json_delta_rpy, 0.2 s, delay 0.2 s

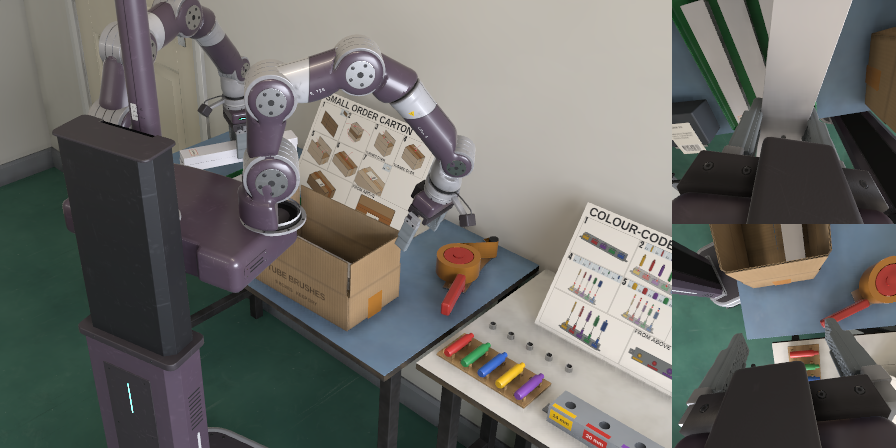R 276 -406 1032, 7 35 -93, 98 -20 -1, 94. L 476 193 982, 1 0 -100, -62 -79 -1, 48. Base. Camera -1112 -998 2014, 73 42 -54, 50 -87 0

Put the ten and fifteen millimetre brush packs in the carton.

{"left": {"position": {"x": -24.7, "y": -50.3, "z": 15.2}, "rotation": {"roll": -0.2, "pitch": 0.3, "yaw": -9.9}, "grip": 0.49}}
